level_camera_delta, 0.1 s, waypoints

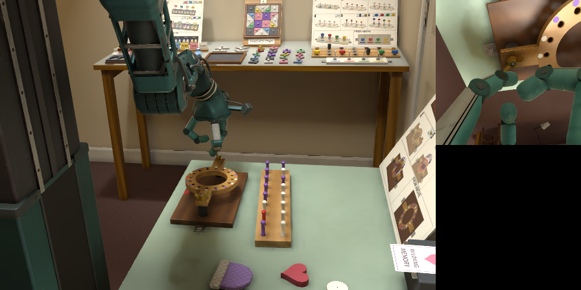R -34 516 1153, 0 100 0, -77 0 -64, 13, tips 0 5 150, 17 10 113, -17 10 113. Base. Camera 595, -2 40 92, 100 5 0

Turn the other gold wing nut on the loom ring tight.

R525500500500500500497t500496502i500500500m500500500 B500500501
